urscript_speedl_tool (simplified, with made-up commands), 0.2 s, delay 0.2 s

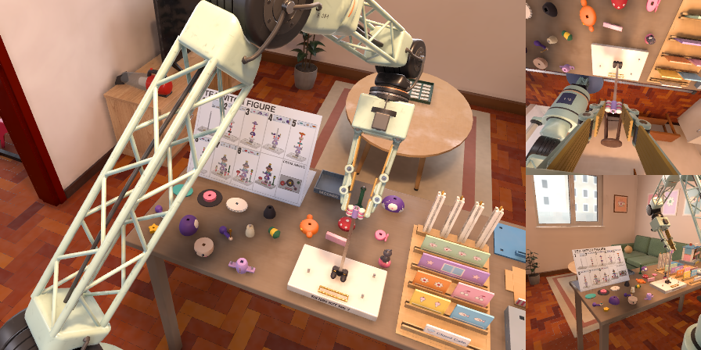R 238 663 660, -23 79 -56, 92 0 -38, 40. Camera 956, 2 66 75, 100 -3 0

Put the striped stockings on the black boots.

speedl(in_tool([0.130, -0.001, 0.171, 0.00, 0.00, 0.00]), a=5)
rq_move(205)
